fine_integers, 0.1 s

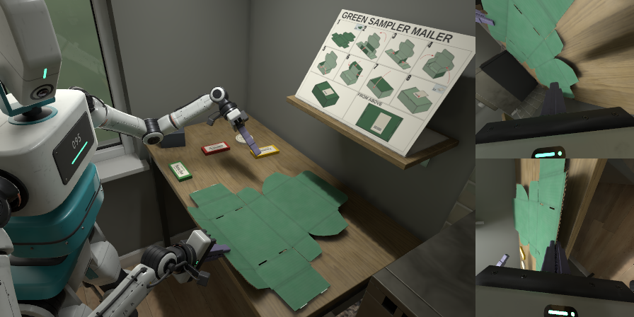R 505 -70 46, 55 60 -59, -50 -33 -80, 3. L 629 304 141, 54 -58 -61, 9 76 -64, 0. Base. Camera 506 -677 775, 4 83 -56, 100 -4 2
50538,-6957,4616,-19996,9563,-3346,259,62860,30423,14086,-1528,24036,-9179,0,0,0,0

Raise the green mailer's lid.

50337,-7004,2693,-19797,9407,-3325,0,64167,33131,11960,-3264,23175,-11284,4000,-2,-4,0
